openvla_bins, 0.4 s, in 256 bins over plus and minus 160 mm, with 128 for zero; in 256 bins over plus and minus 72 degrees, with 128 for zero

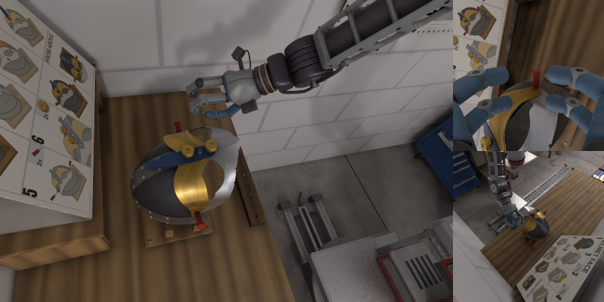R -66 -101 606, -88 26 41, 44 8 89, 38, tips 18 -27 131, 18 27 131, -18 27 131, -18 -27 131. Base. Camera 702, 15 -53 -83

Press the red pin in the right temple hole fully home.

145 111 111 128 128 128 122 128 123 133 128 134 134 128 134 134 128 122 133 128 128 128
